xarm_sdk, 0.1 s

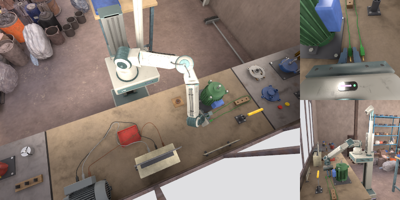R 548 451 21, -8 77 -63, 99 11 0, 17. Base. Camera 689 -75 1044, -37 16 -92, 35 94 2
arm.set_servo_cartesian([547.6, 450.8, 21.3, 179.6, -50.9, 96.6])
arm.set_gripper_position(130)
base.move(0.0, 0.0, 0.0)

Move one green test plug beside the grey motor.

arm.set_servo_cartesian([547.6, 450.9, 21.1, 179.6, -50.9, 96.6])
arm.set_gripper_position(0)
